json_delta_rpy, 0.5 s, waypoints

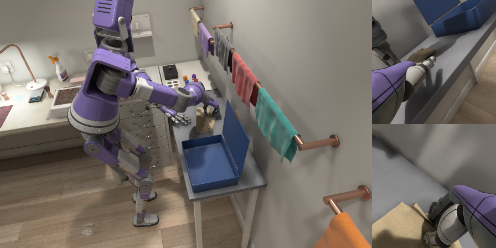R 517 96 738, -14 0 -99, 99 6 -14, 26, tips 15 26 124, 21 67 126, 4 67 125, -13 67 122. L 290 93 698, 11 -16 -98, -87 46 -17, 28, tips 56 -104 75, 26 -140 101, 4 -153 102, -18 -145 97. Base. Camera 232 -1137 1757, 8 75 -65, 99 -16 -6

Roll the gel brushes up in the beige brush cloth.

{"right": {"position": {"x": -0.1, "y": -0.6, "z": 11.2}, "rotation": {"roll": 0.0, "pitch": 0.1, "yaw": 0.0}, "thumb": {"thumb_x": -0.1, "thumb_y": 0.4, "thumb_z": 0.0}, "index": {"index_x": 0.2, "index_y": 0.8, "index_z": -0.2}, "middle": {"middle_x": 0.0, "middle_y": 0.2, "middle_z": 0.1}, "ring": {"ring_x": 0.0, "ring_y": 0.1, "ring_z": 0.0}}, "left": {"position": {"x": 0.1, "y": 0.0, "z": -0.1}, "thumb": {"thumb_x": -0.1, "thumb_y": -0.1, "thumb_z": -0.1}, "index": {"index_x": 0.7, "index_y": -2.8, "index_z": -3.7}, "middle": {"middle_x": 0.0, "middle_y": 0.1, "middle_z": 0.1}, "ring": {"ring_x": 0.7, "ring_y": -0.1, "ring_z": -0.2}}, "base": {"forward": 0.0, "left": -0.1, "turn_left": 0.0}}
